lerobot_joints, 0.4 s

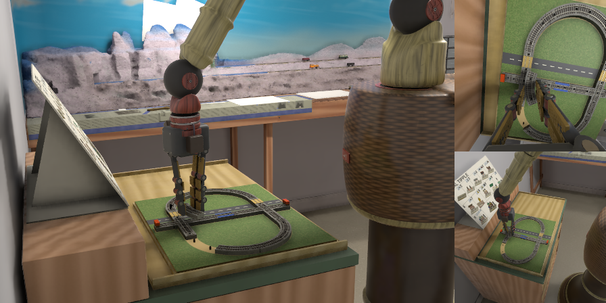R joints -22 39 35 72 -1 34 -98, 625 234 74, 0 -1 -100, -87 -50 1, 26. Torso joints 410. Base. Camera 595 1295 468, -5 -97 -25, -100 6 -3
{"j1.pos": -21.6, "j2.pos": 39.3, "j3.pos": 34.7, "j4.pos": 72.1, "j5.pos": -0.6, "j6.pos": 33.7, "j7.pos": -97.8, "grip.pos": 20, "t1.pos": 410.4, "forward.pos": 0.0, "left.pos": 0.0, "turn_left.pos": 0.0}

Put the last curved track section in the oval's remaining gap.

{"j1.pos": -29.6, "j2.pos": 42.6, "j3.pos": 33.2, "j4.pos": 68.6, "j5.pos": 0.1, "j6.pos": 35.3, "j7.pos": -98.8, "grip.pos": 12, "t1.pos": 410.4, "forward.pos": 0.2, "left.pos": -0.1, "turn_left.pos": 0.0}
